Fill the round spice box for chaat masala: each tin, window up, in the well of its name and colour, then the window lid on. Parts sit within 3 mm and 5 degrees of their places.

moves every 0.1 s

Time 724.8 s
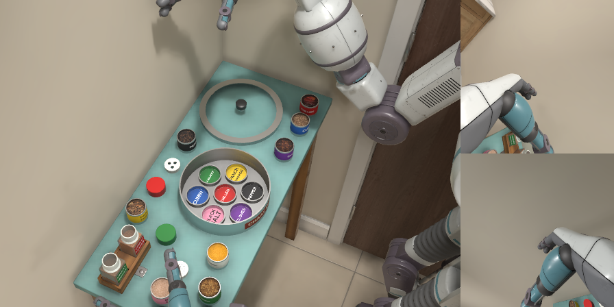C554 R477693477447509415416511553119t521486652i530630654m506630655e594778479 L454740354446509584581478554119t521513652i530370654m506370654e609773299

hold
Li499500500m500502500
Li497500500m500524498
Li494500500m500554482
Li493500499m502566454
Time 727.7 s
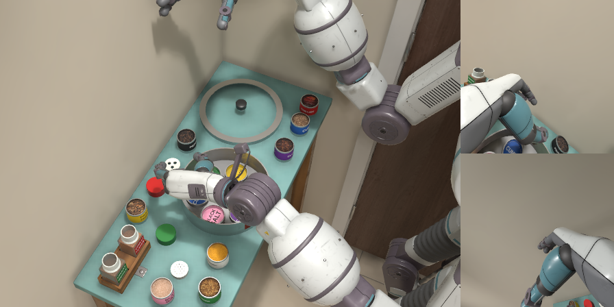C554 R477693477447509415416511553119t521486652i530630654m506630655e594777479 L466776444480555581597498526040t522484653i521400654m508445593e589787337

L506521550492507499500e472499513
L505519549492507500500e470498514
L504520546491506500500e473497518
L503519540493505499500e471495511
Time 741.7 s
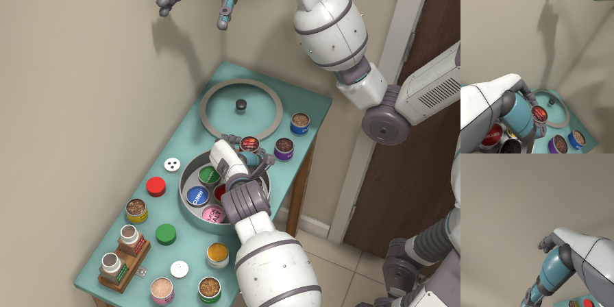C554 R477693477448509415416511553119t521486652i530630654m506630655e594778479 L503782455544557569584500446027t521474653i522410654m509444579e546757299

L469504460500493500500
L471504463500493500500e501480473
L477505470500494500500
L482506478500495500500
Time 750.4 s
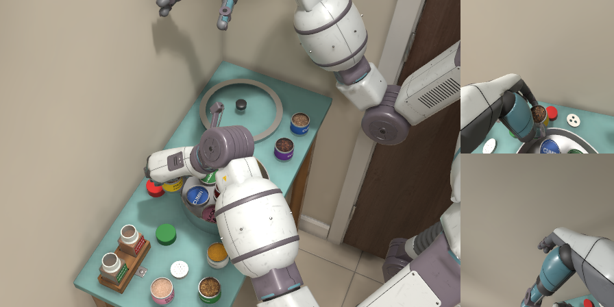C554 R477693477448509415416511553119t521486652i530630654m506630655e594778479 L460781436494595530598500519025t521474653i522410654m509446581e537765325

L547494523501513500500e505503498
L547496523500513500500m500499499e506504501
L547498524500514499500e506504503
L545498523500514499500e505504503
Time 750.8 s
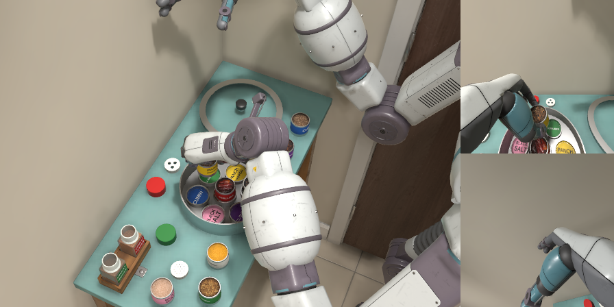C554 R477693477448509415416511553119t521486652i530630654m506630655e594778479 L483779448500595531600501497026t521474653i522410654m509445579e540766325

L542502521500513499500e505504503
L533508516500511499500
L522510511501508499500
L511510505
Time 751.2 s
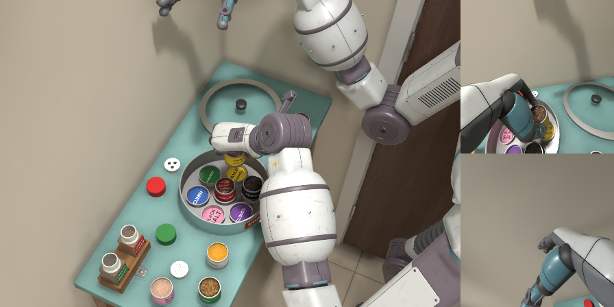C554 R477693477448509415416511553119t521486652i530630654m506630655e594778479 L498781455506595530598500481026t521474653i522410654m509445579e542768325

L503506502
hold
hold
hold
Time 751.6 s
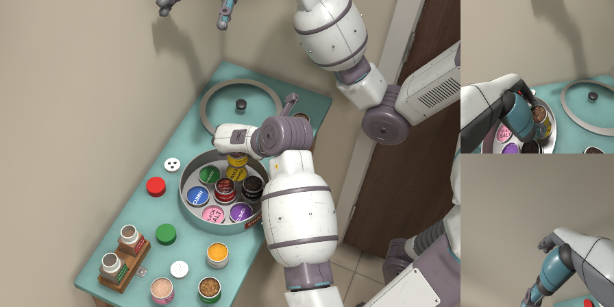C554 R477693477448509415416511553119t521486652i530630654m506630655e594778479 L499783455506595530598500480026t521474653i522410654m509445579e543769325

L499510500
L499520501
L500527501
L500527500e508503495
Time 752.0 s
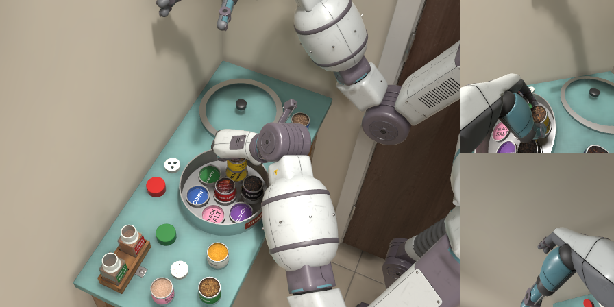C554 R477693477447509415416511553119t521486652i530630654m506630655e594778479 L498790455507595530598499480026t521474653i522410654m509445579e546770324

L500524500
L499519500
L500513500
L501509500
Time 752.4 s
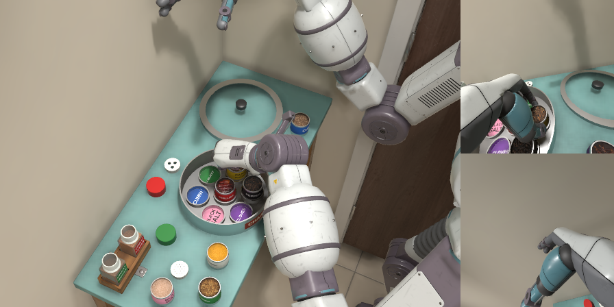C554 R477693477447509415416511553119t521486652i530630654m506630655e594778479 L498799455507595530598500480026t521474653i522410654m509445579e549771323

L500504500
L500503500
hold
hold
Lt501488498i502512498
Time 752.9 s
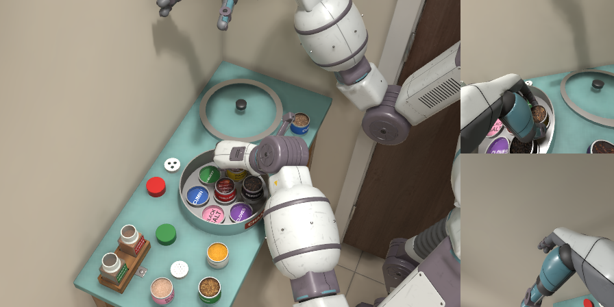C554 R477693477447509415416511553119t521486652i530630654m506630655e594778479 L498799455506595531598500480026t522474653i522410654m509445579e549771323

Lt500496500i500504500
Lt500501500i500499500
L500503500
Lt500501500i500499500
hold
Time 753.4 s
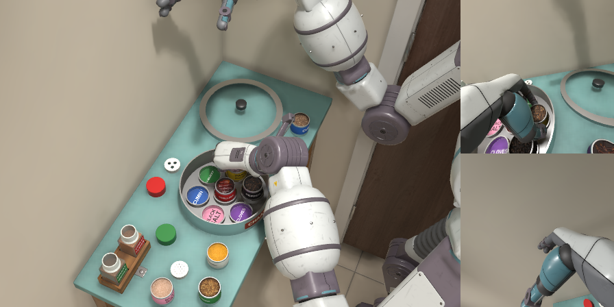C554 R477693477448509415416511553119t521486652i530630654m506630655e594778479 L498800455506595530598500480030t522476653i522408655m509445579e549771323

Lt500503500i500497500
Lt500507500i500493500m500501504
Lt500508500i500493500m500501508
Lt500505500m500502509
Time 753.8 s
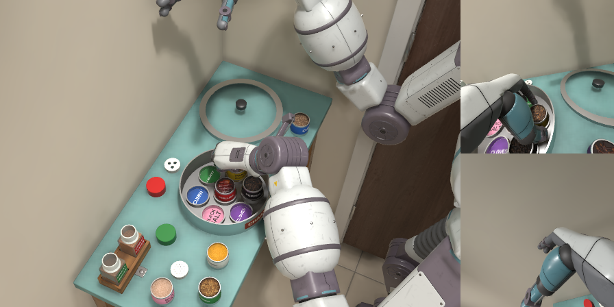C554 R477693477447509415416511553119t521486652i530630654m506630655e594778479 L498800455506595530598500480039t521483653i522401655m509446584e549771323

Lm500500508
Lm500500506
L500498500m500499504
L500489500
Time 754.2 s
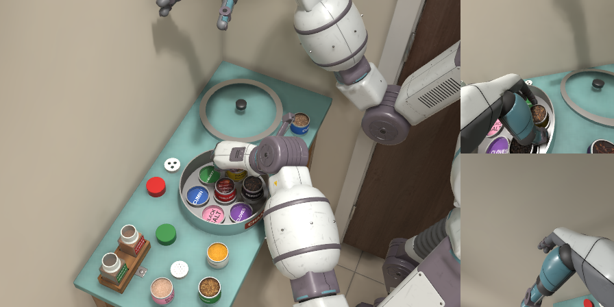C554 R477693477448509415416511553119t521486652i530630654m506630655e594778479 L498799455506595530598500480040t522484653i522400655m509446592e549771323

L501478500500501500500
L507468502501503500500m500500501e488494501
L515465505502506500500e487493500
L527478509503511499500
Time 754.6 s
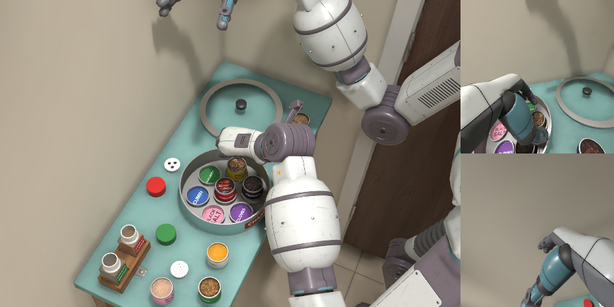C554 R477693477448509415416511553119t521486652i530630654m506630655e594778479 L501787457508594532597500476040t522484653i522400655m509446593e545769323

L539496513504515498500
L544509515505516497500
L541513515505515497500
L532513513505512498500
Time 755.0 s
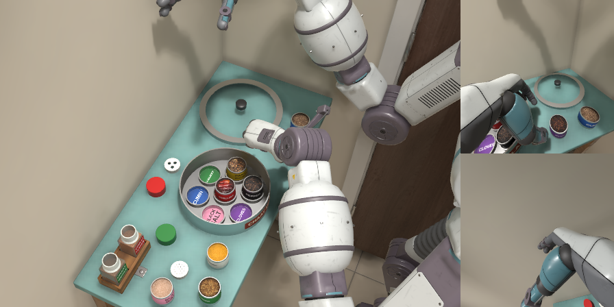C554 R477693477448509415416511553119t521486652i530630654m506630655e594778479 L521789463519592535588500453040t522484653i522400655m509446593e548770321

L524513510504509498500
L513509507502505499500
L505504504
L501501501
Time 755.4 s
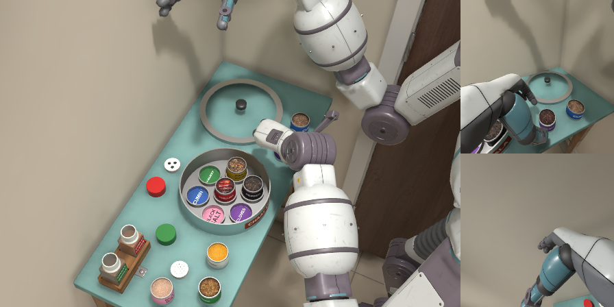C554 R477693477447509415416511553119t521486652i530630654m506630655e594778479 L526792466522591536585500448040t522484653i522400655m509446593e550771320

hold
hold
hold
L502506504e499500502
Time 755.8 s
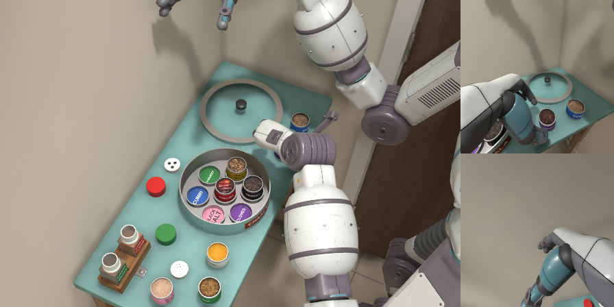C554 R477693477448509415416511553119t521486652i530630654m506630655e594778479 L526792466522591536585500448040t522484653i522400655m509446593e550771320

L504511508
L506514510
L507515510
L506513509
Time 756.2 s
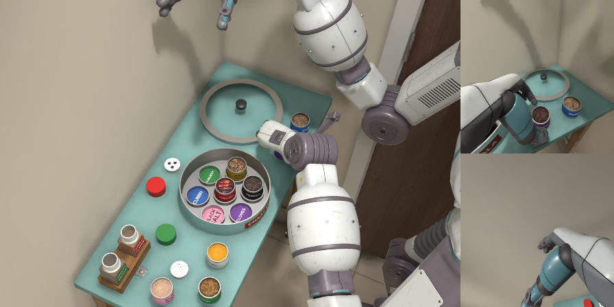C554 R477693477447509415416511553119t521486652i530630654m506630655e594778479 L529798470522591536585500448040t522484653i522400655m509446593e552773323

L503509506
L501504502
hold
L500500500
hold
Lt500498500i500502500
Lt500495500i500505500
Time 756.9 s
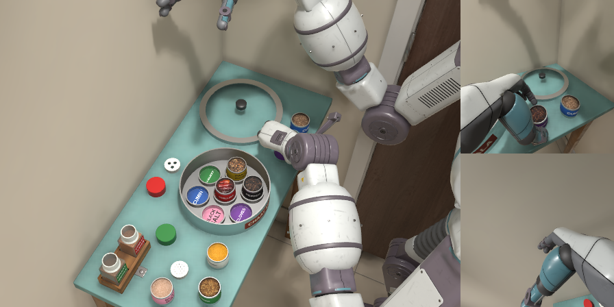C554 R477693477448509415416511553119t521486652i530630654m506630655e594778479 L529800471522591536585500448040t522484653i522400655m509446593e553774325

Lt500491500i500508500
Lt500489500i501510500
Lt500490500i501511500
Lt500500501i500501500
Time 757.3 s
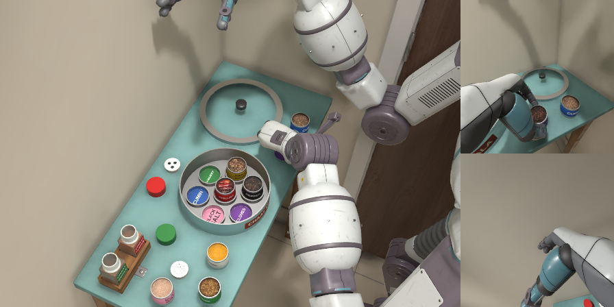C554 R477693477448509415416511553119t521486652i530630654m506630655e594778479 L529800471522591536585500448027t521475653i522409655m509446593e553774325

Lt500497499i500506499m500500499
Lt501490498i501511498m500501496
L500499500t501485497i502516497
L500489500m500500496
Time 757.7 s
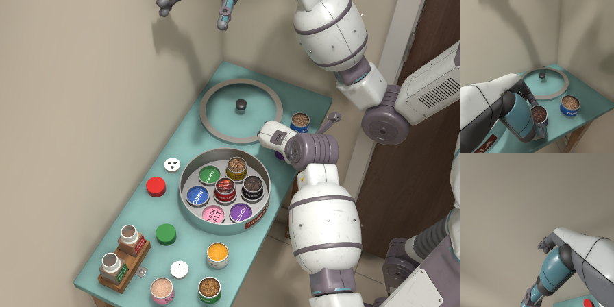C554 R477693477448509415416511553119t521486652i530630654m506630655e594778479 L529800471522591536585500448026t522475653i522410655m509446590e553774325

L499477498500499500500t501483497i502517497m500500496
L496469492500494500500m500500496
L493467486500489500500m500500496e501500500
L490474480500485500500m500500496e507502497
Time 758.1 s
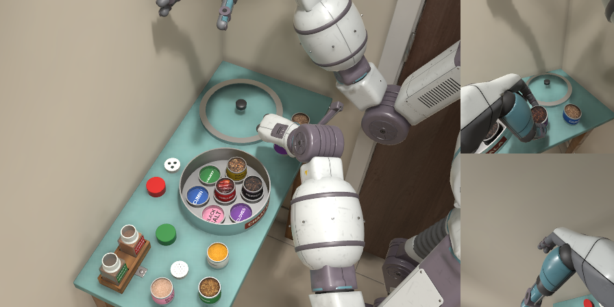C554 R477693477448509415416511553119t521486652i530630654m506630655e594778479 L527788468519591538589500455026t522475653i522411655m509446585e553774325

L486483476500482500500e513504495
L486491473499481499500m500500496e516506494
L485492472499481500500e516505494
L484494472499481500500e516505494
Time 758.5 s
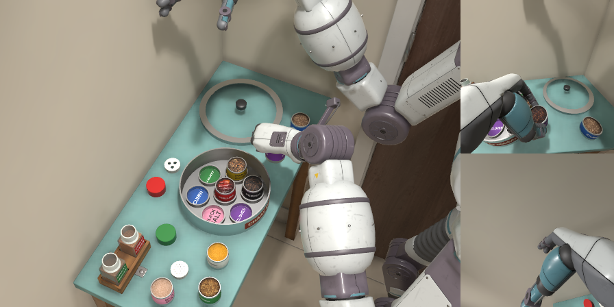C554 R477693477448509415416511553119t521486652i530630654m506630655e594778479 L521782457509590542598500481026t522475653i522411655m509446580e559775322

L484496472499481500500m500498498e515504495
L484496472499481500500e514504497
L484496471499481501500e514505498
L484498471499480501500e513505500
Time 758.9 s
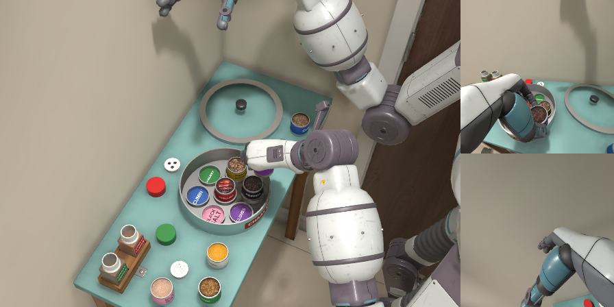C554 R477693477448509415416511553119t521486652i530630654m506630655e594778479 L513780445497590543600500508027t521475653i522411655m509444578e565777320

L484499472499480500500e512505502
L484498474500481500500e511505504
L485500474499481500500e511505505
L487502476499481500500e510505507
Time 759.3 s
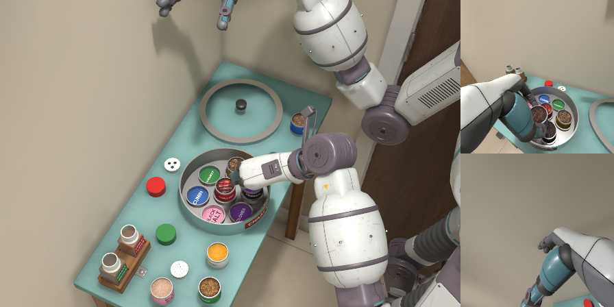C554 R477694477448509415416511553119t521486652i530630654m506630655e594778479 L506780433486590540594499535027t521475653i522411655m509444578e570779320

L488502479499482501500
L491509484499486500500
L493512489499490500500
L496510494
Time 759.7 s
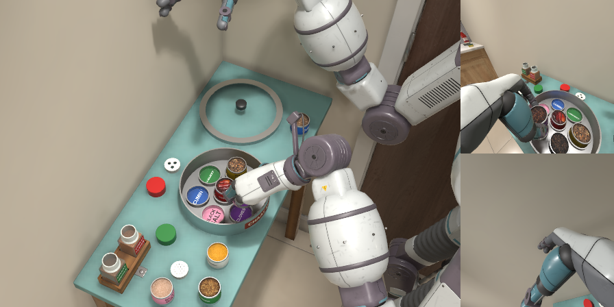C554 R477693477448509415416511553119t521486652i530630654m506630655e594778479 L502782426477590536584499554027t521475653i522411655m509444578e574780322

L499506498
hold
hold
hold
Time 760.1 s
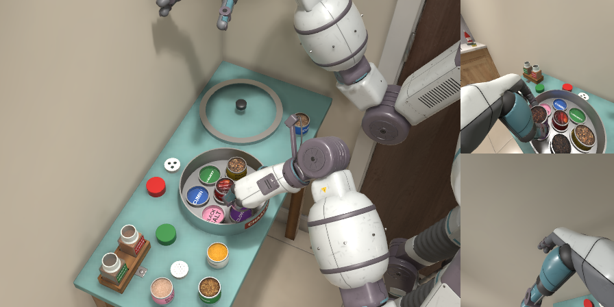C554 R477693477448509415416511553119t521486652i530630654m506630655e594778479 L501784426477591535584500555027t521475653i522411655m509444578e575781322

L500509501
L500518501
L500524501e507500494
L500524500e506499493
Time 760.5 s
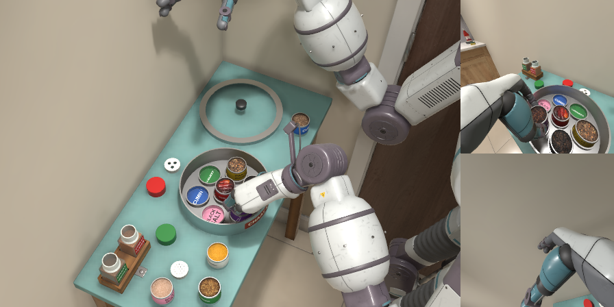C554 R477693477448509415416511553119t521486652i530630654m506630655e594778479 L501790426477591535584500555027t521475653i522411655m509444578e577781321

L500522500e506499494
L500517500e505499496
L500512500e504500497
L500508500e503500498
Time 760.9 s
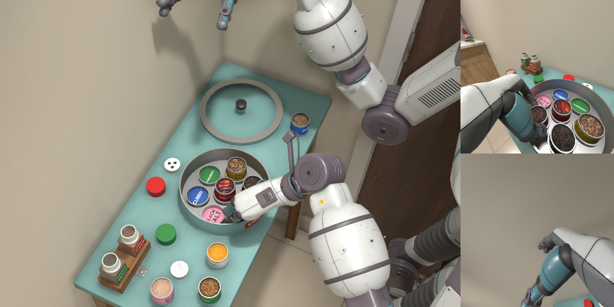C554 R477693477448509415416511553119t521486652i530630654m506630655e594778479 L501799426477591535584500555027t521475653i522411655m509444578e579780319

L500504500e501500499
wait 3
Lt501487498i502512498
Lt500495499i500504499
Lt500501500i500499500
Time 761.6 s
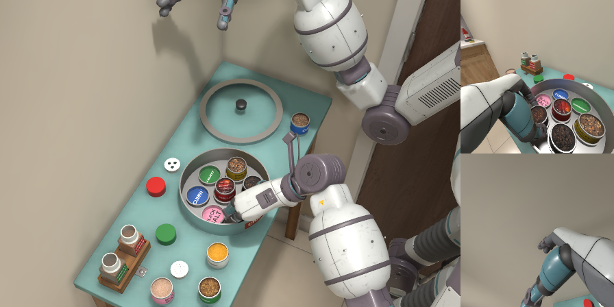C554 R477693477448509415416511553119t521486652i530630654m506630655e594778479 L501799426477591535584500555028t522476653i522410655m509444578e580780319

hold
Lt500501500
Lt500501500i500499500
Lt500503500i500497500
Lt500504500i499495500
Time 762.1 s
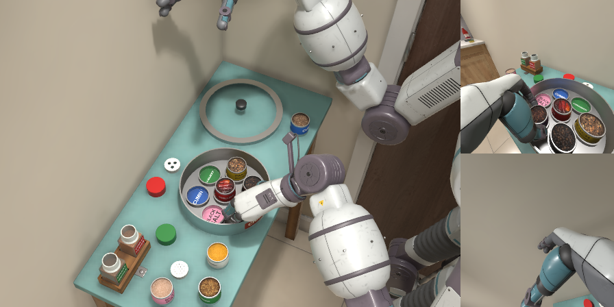C554 R477693477448509415416511553119t521486652i530630654m506630655e594778479 L501799426477591535584500555032t522479653i522407655m509444578e580780319

Lm500500502
Lt500501500m500501507
L500498500t500499500m500502509
L500488500m500502509
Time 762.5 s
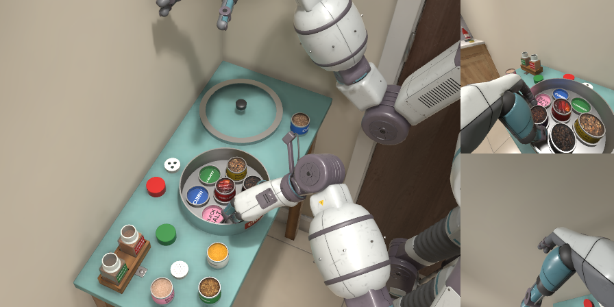C554 R477693477448509415416511553119t521486652i530630654m506630655e594778479 L501799426477591535584500555035t522480653i521404655m509446586e580781319

L500477498m500500507
L497468488t500499500i500501500m500499505e491496495
L494467476501499501500e490491482
L491478462502500501500e498485464
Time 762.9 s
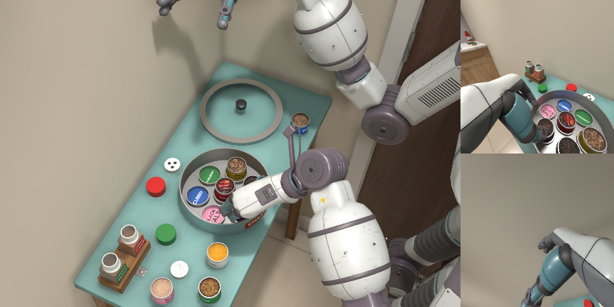C554 R477693477448509415416511553119t521486652i530630654m506630655e594778479 L500785419476590536583500555034t522480653i521405655m509445592e576779316

L490493451502500501500e507479449
L488501446e512473442
L488504446502500501500e514468442
L488507448502500502500e515464443
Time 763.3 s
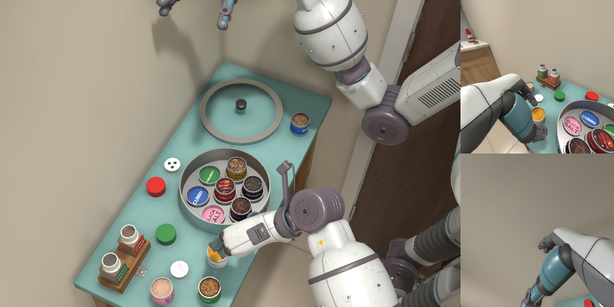C554 R477693476448509415416511553119t521486652i530630654m506630655e594778479 L494786396475589539584499555034t522479653i521405655m509445592e581768293

L489509448e515462446
L488509449501499502500e515460451
L489510452502499501500e515460457
L490510461502500501500e512467467
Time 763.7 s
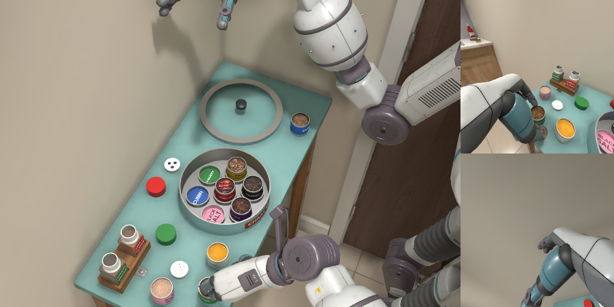C554 R477693477448509415416511553119t521486652i530630654m506630655e594777479 L489790376473587541583499555034t522479653i521405655m509445592e587750271

L491509471501500501500e509477478
L494507485e505490490
L496502497e501499499
L500503501e500502502
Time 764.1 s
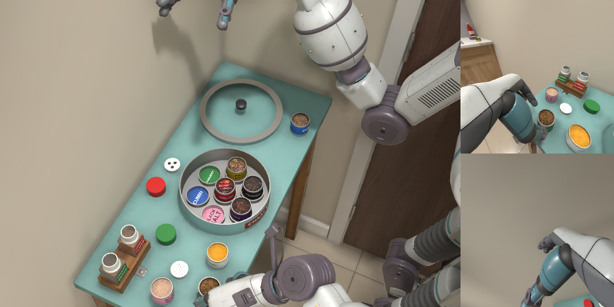C554 R477693477447509415416511553119t521486652i530630654m506630655e594778479 L487792370473587542583500555034t522479653i521405655m509445592e589744266

hold
hold
hold
L497505504t500503500i500497500
L495511509t500504500i500495500
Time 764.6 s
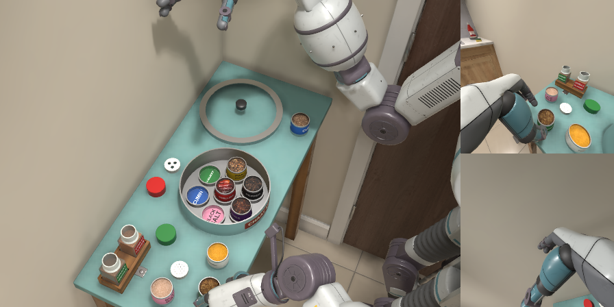C554 R477693477448509415416511553119t521486652i530630654m506630655e594778479 L487793370473587542583500555034t522479653i521405655m509445592e589745267

L494514511t500504500
L493514511
L494512509
L496508506
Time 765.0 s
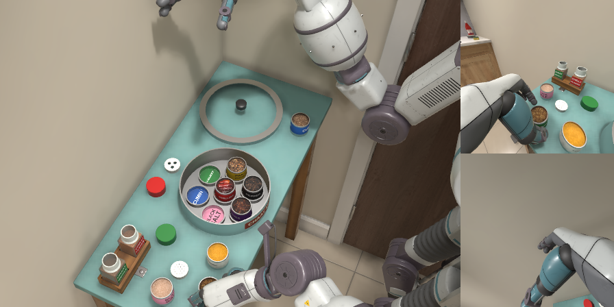C554 R477693477447509415416511553119t521486652i530630654m506630655e594778479 L484799375473587542583500555040t521483653i521400655m509445592e588752272

L499504503
hold
hold
hold
Lt500495500i500504500
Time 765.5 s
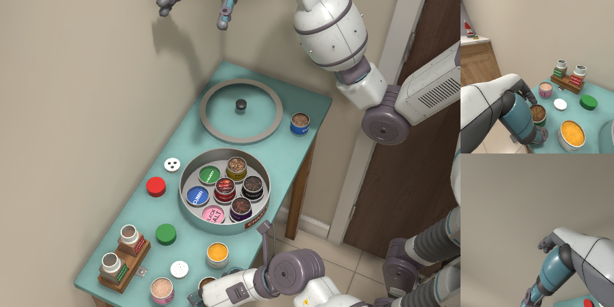C554 R477693477447509415416511553119t521486652i530630654m506630655e594778479 L484800376473587542583500555040t521483653i521400655m509445592e588753273

Lt500492500i500507500
Lt500489500i501510500
Lt500489500i501511500
Lt500491500i501506500
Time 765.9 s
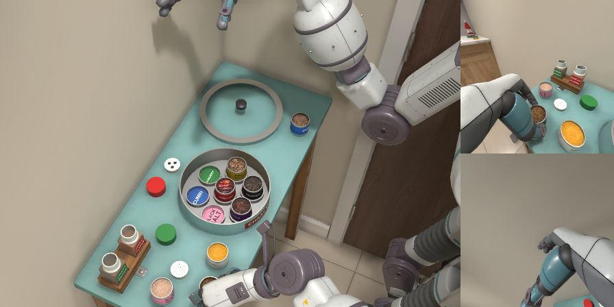C554 R477693477448509415416511553119t521486652i530630654m506630655e594778479 L484800376473587542583500555027t521474653i522408655m509445592e588753273

Lt500499499i500505499
Lt501494498i501511497m500500497
Lt501487497i502517496m500501496
L500494500t501484497e496496497
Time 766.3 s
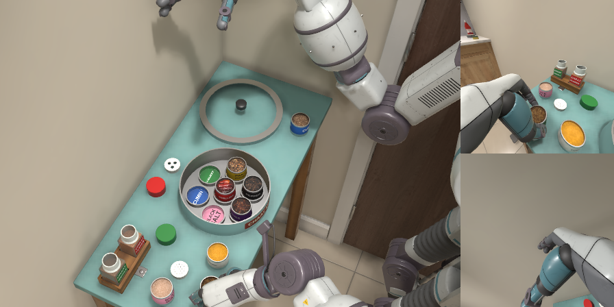C554 R477693477448509415416511553119t521486652i530630654m506630655e594778479 L484800376473587542583500555027t521476653i522411654m509446589e588753273

L500483500t502482497i502515497m500500496e493493495
L499470504m500500496e489497499
L500461512500498500500m500500496e485506508
L500463526500496500500m500500496e480521525
